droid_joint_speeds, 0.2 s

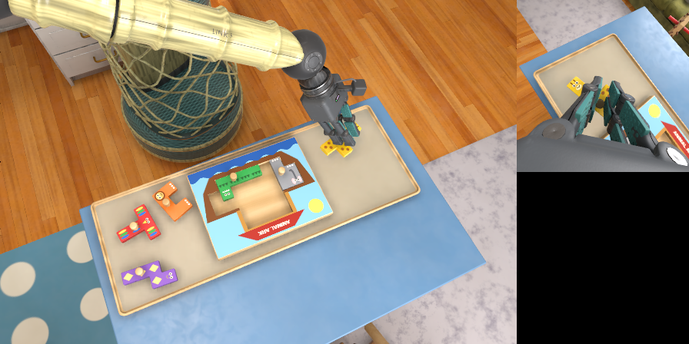R joints 134 28 46 110 -90 -38 59, 807 -46 946, 53 21 -82, 36 -93 -1, 15. Torso joints 482. Camera 959 -483 1694, -26 29 -92, 68 73 4

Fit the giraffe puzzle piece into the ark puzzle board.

[0.22, -0.18, -0.23, 0.11, -0.19, -0.36, 1.30, 1.00, -0.001]
